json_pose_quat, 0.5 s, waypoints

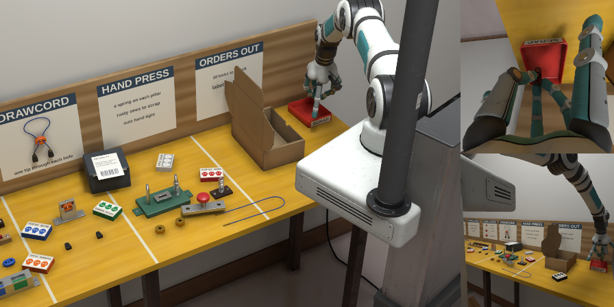R 637 -480 96, 17 -13 -98, 96 27 13, 11, tips 0 -13 146, 99 -33 140, 8 11 146, -9 11 147, -96 -31 142. Base. Camera -624 1204 1370, 57 -57 -59, -71 -71 0
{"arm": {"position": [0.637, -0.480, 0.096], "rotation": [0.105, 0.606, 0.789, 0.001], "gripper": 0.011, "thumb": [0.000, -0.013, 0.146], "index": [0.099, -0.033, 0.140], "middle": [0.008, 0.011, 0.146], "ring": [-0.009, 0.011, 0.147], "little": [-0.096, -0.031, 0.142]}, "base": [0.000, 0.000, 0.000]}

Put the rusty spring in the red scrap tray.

{"arm": {"position": [0.637, -0.479, 0.059], "rotation": [0.104, 0.605, 0.789, -0.003], "gripper": 0.000, "thumb": [-0.001, -0.005, 0.142], "index": [0.101, -0.033, 0.139], "middle": [0.003, 0.004, 0.142], "ring": [-0.005, 0.005, 0.143]}}
